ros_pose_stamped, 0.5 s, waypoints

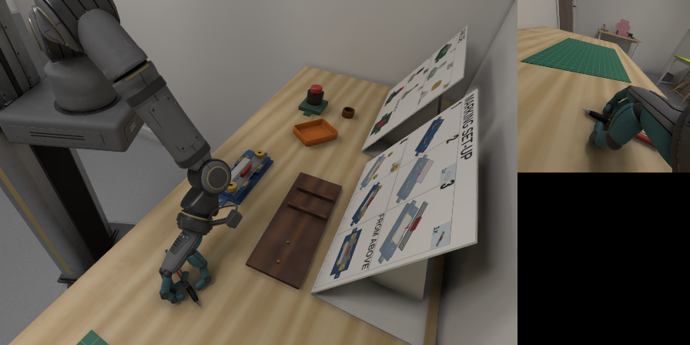R 393 -393 -2, 32 -38 -86, -76 -65 0, 11, tips 15 23 90, 14 56 91, 5 36 61. Camera 512 -654 539, -3 74 -67, 100 8 4
pose: {position: {x: 0.3931, y: -0.3930, z: -0.0019}, orientation: {x: 0.877, y: -0.404, z: 0.236, w: 0.110}}
gripper: {position: 0.0110}
thumb: {thumb_x: 0.0147, thumb_y: 0.0228, thumb_z: 0.0902}
index: {index_x: 0.0145, index_y: 0.0563, index_z: 0.0912}
middle: {middle_x: 0.0052, middle_y: 0.0364, middle_z: 0.0614}

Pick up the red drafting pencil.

pose: {position: {x: 0.3934, y: -0.3926, z: -0.0043}, orientation: {x: 0.877, y: -0.405, z: 0.236, w: 0.109}}
gripper: {position: 0.0027}
thumb: {thumb_x: 0.0147, thumb_y: 0.0267, thumb_z: 0.0902}
index: {index_x: 0.0157, index_y: 0.0487, index_z: 0.0913}
middle: {middle_x: 0.0052, middle_y: 0.0364, middle_z: 0.0625}
